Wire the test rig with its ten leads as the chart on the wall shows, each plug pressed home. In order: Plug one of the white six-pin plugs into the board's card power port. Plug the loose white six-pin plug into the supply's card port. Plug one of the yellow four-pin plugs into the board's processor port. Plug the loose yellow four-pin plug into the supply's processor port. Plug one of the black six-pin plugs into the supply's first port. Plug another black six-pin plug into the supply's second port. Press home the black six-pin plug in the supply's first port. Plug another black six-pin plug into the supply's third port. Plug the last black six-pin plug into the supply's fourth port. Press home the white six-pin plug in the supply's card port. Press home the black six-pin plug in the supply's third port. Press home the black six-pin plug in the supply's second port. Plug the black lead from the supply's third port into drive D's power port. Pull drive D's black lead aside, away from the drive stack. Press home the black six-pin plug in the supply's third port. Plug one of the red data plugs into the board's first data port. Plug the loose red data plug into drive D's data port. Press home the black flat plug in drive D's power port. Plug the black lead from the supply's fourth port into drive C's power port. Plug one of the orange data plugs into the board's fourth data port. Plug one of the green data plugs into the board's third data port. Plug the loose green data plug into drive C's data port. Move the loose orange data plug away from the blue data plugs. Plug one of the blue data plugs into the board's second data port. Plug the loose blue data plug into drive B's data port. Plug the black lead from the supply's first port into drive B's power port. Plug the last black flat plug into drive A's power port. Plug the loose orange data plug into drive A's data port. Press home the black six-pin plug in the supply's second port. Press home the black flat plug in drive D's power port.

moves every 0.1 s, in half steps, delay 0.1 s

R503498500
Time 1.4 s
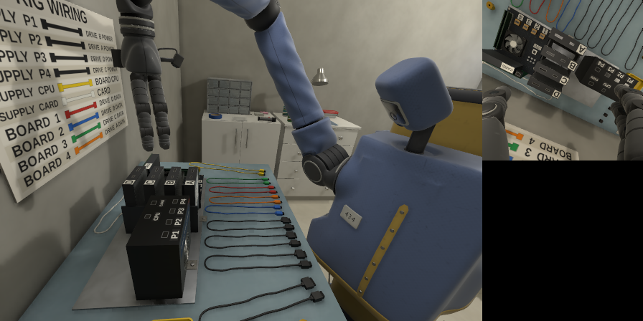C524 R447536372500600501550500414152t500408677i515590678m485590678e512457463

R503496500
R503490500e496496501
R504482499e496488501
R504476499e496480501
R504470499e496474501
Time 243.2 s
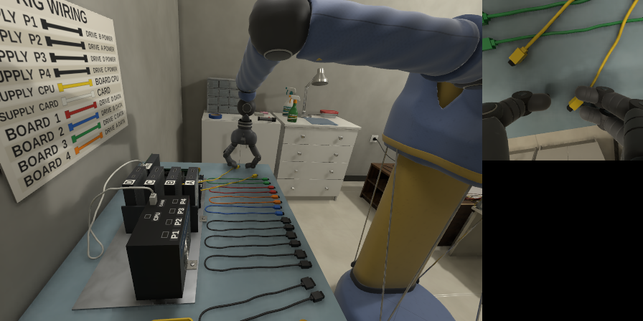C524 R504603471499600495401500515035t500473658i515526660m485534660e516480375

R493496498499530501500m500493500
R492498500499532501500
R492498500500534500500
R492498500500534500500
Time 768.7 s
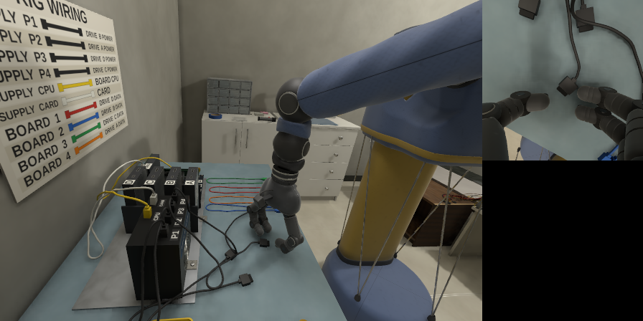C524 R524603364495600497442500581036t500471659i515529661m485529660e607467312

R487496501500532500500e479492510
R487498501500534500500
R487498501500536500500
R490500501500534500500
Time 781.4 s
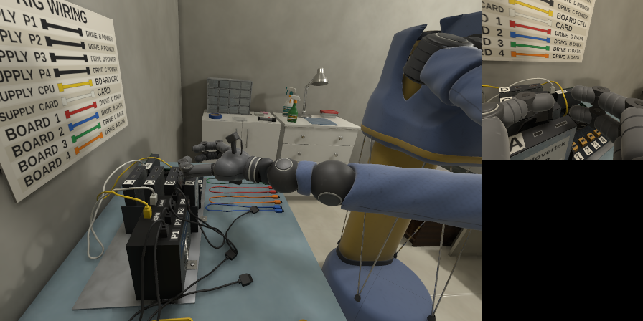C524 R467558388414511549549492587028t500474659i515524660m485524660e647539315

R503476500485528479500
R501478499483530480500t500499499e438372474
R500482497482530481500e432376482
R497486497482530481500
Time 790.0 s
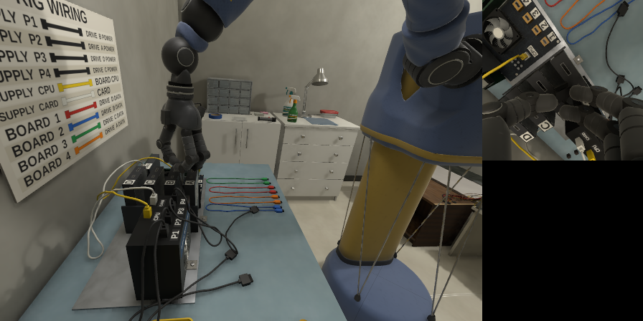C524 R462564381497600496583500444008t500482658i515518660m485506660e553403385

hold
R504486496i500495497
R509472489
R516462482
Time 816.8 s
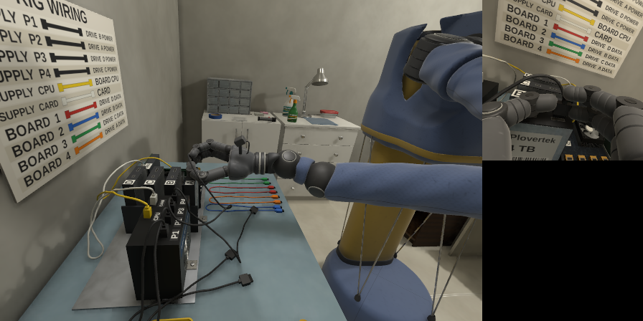C524 R466562388401507508506474596010t500482658i515510658m485518661e635530312

R503500503
R501500504
R501502504
R501502504
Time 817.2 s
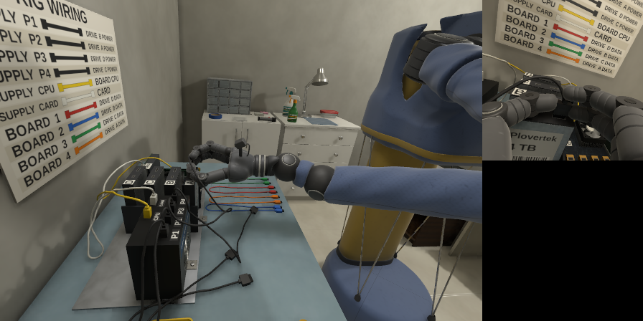C524 R466563388400505508506474596010t500482658i515509658m485518661e635532313

R501502501
R501502501
R501502501
hold
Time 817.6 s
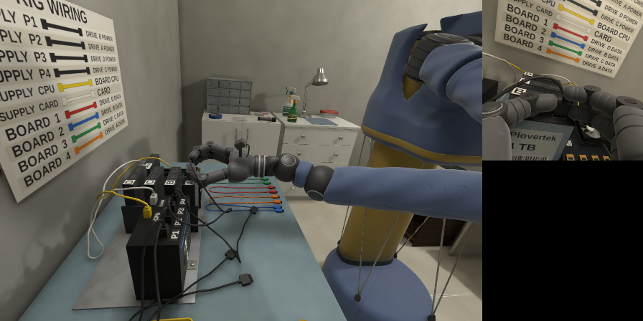C524 R466563388400505508506474596010t500482658i515510658m485518661e635533313

hold
R501504501
hold
R501506501
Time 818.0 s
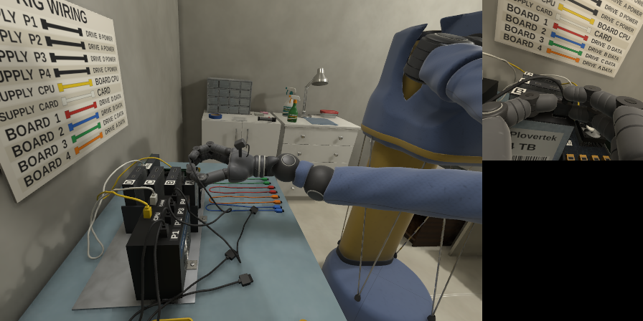C524 R466563388400505508506474596010t500482658i515510658m485518661e635533313

hold
R501508501
R501510501
hold
hold
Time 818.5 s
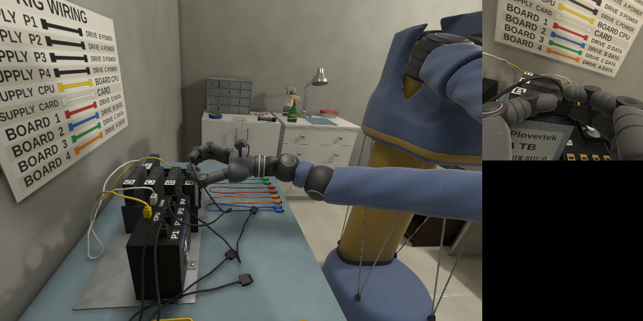C524 R466563388400505508506474596010t500482658i515510658m485518661e635533313

R501510501
R501512501
hold
R500514503
R500516503
hold
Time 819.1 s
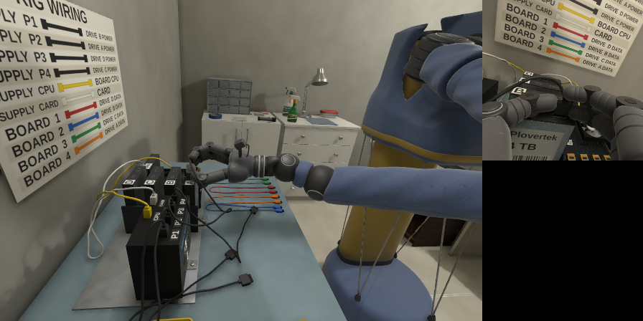C524 R466563388400506508506475597010t500482658i515510658m485518661e634533313

hold
R501510501
R501504501
R501500501e500508503
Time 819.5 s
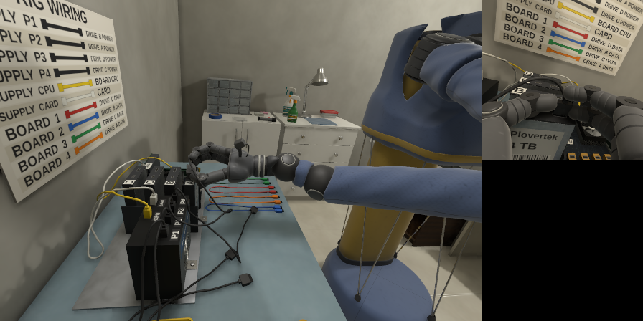C524 R466564388400506508506475597010t500482658i515510659m485519661e634532313

R501494501e499504501
R501488501e499502501
R501484501
hold
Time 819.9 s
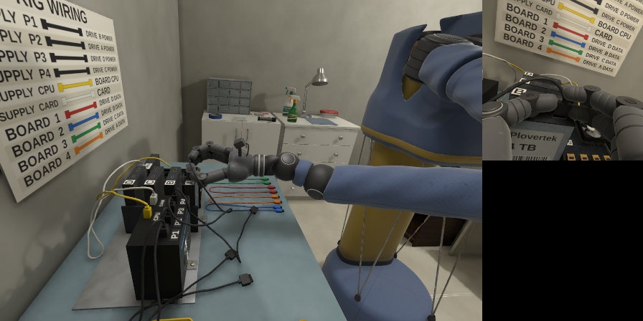C524 R466563388400506508506475597009t500482658i515509658m485519661e634531313

Rt500514492i500493496m500483492
hold
hold
hold
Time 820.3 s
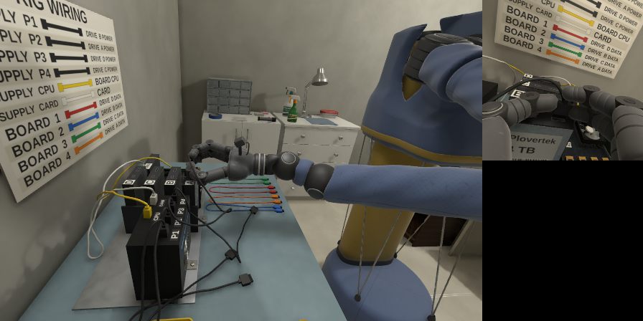C524 R466562388400505508506474596009t500482658i515508658m485519661e634531313

hold
hold
hold
hold
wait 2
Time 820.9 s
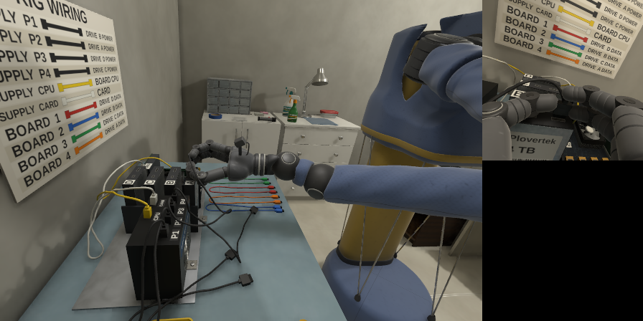C524 R466562388400505508506474596009t500482658i515508658m485519661e634531313

hold
hold
hold
hold
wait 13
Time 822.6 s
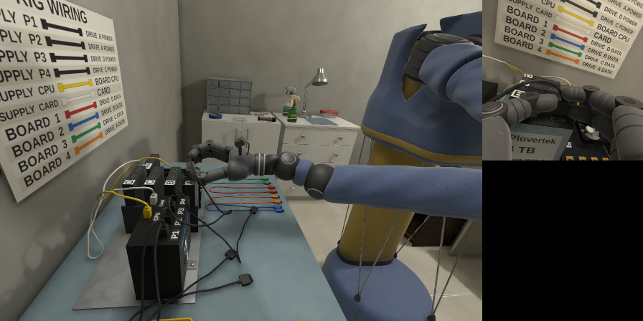C524 R466562388400505508506474596009t500482658i515508658m485519662e634531313

hold
hold
hold
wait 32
R501496507489496489500
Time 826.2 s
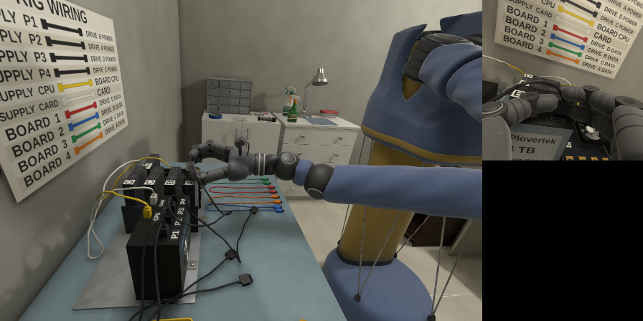C524 R466562388400505508506474596009t500482658i515508658m485519662e634531313

R501494510479492481500
R503494509483494486500
hold
hold
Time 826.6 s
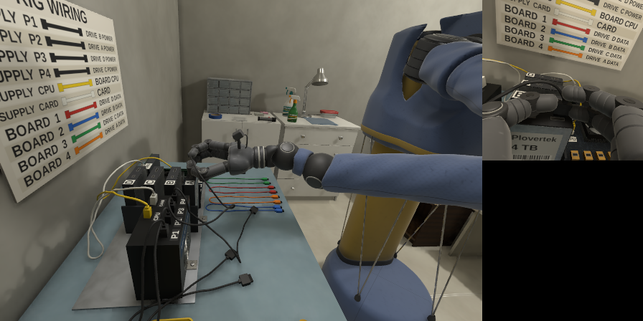C524 R466562389401514503501483599009t500482658i515508658m485519662e631525311

hold
hold
hold
hold
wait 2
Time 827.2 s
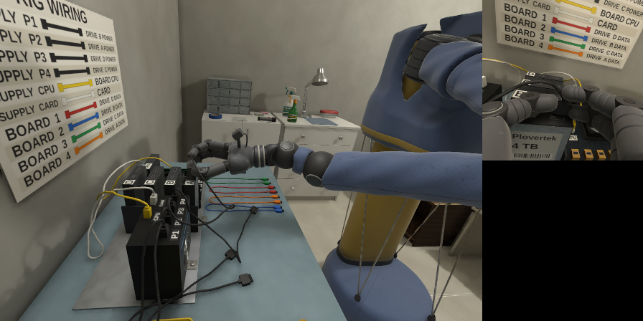C524 R466562389401515503501483599009t500482658i515508658m485519662e630524311

hold
hold
hold
hold
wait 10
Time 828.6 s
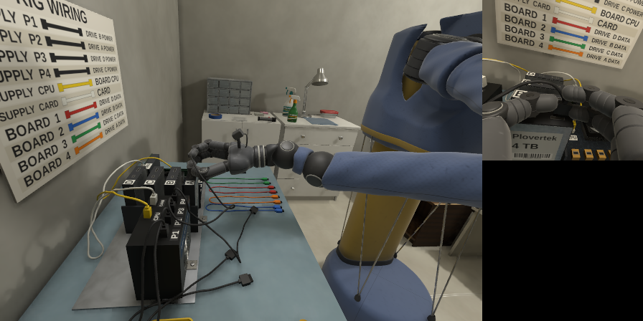C524 R466562389401515503500483599009t500482658i515508658m485519662e630524311

hold
R501498501499502499500
R500502500
R501502501
R503502503
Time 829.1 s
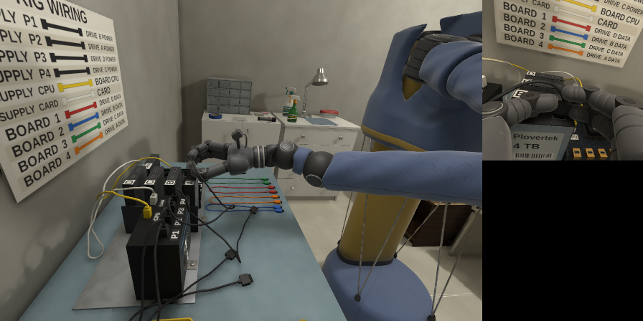C524 R465563389401516504501484599009t500483658i515508658m485519662e630523311

R503502503
R501504504
R500504503
R500506503
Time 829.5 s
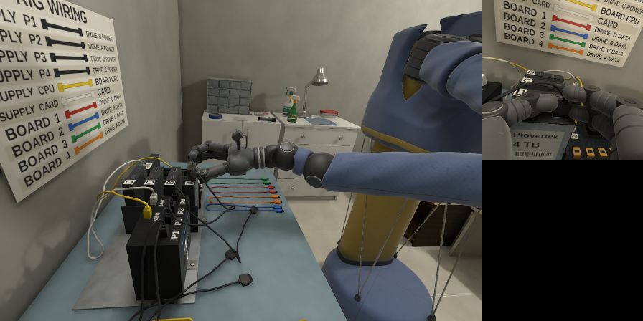C524 R466563389401516504501484599009t500482657i515509658m485519662e630524311

Re494498500
hold
hold
hold
